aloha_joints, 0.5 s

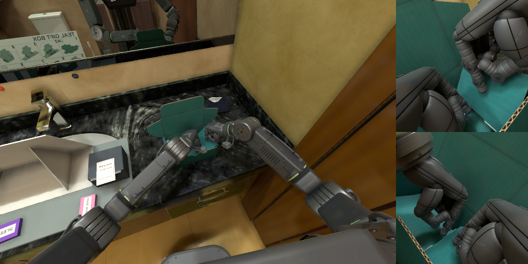R joints 21 33 -31 96 55 -49 -6, 536 -126 62, 5 29 -96, 82 53 21, 0, tips 17 37 67, 14 41 105, 5 37 62, -9 34 56, -18 32 50. L joints 29 6 -53 83 4 -49 55, 543 -90 38, 12 -37 -92, -97 15 -19, 0, tips 18 -37 68, 14 -40 104, 5 -37 63, -8 -34 56, -19 -33 50. Torso joints 794. Base. Head -10 51. Camera 128 -14 638, 62 -11 -78, -17 -98 0
[0.504, 0.112, -0.923, 1.451, 0.067, -0.850, 0.959, 0.00, 0.018, -0.037, 0.068, 0.014, -0.040, 0.104, 0.005, -0.037, 0.063, -0.008, -0.034, 0.056, -0.019, -0.033, 0.050, 0.371, 0.581, -0.549, 1.675, 0.965, -0.856, -0.098, 0.00, 0.017, 0.037, 0.067, 0.014, 0.041, 0.105, 0.005, 0.037, 0.062, -0.009, 0.034, 0.056, -0.018, 0.032, 0.050, 0.794, 0.000, 0.000, 0.000, -0.175, 0.891]

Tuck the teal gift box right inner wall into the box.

[0.536, 0.072, -0.936, 1.388, 0.087, -0.843, 0.937, 0.00, 0.018, -0.037, 0.068, 0.014, -0.040, 0.105, 0.005, -0.036, 0.063, -0.008, -0.034, 0.056, -0.019, -0.033, 0.051, 0.370, 0.582, -0.549, 1.674, 0.966, -0.854, -0.100, 0.00, 0.017, 0.037, 0.067, 0.014, 0.040, 0.105, 0.005, 0.036, 0.063, -0.009, 0.034, 0.056, -0.018, 0.032, 0.050, 0.794, 0.000, 0.000, 0.000, -0.176, 0.891]
